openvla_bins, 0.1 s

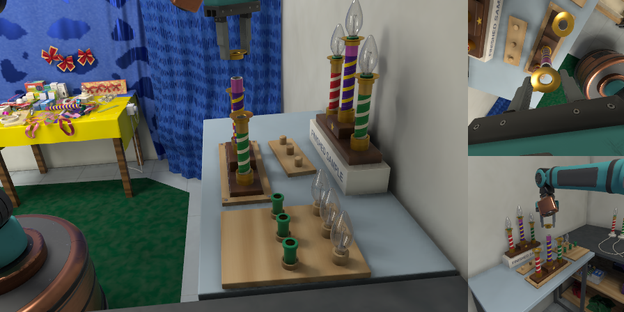R 3 -220 755, 6 89 45, -74 34 -58, 48. Camera 430, -6 -89 -45

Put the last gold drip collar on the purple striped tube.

128 133 131 128 128 128 105
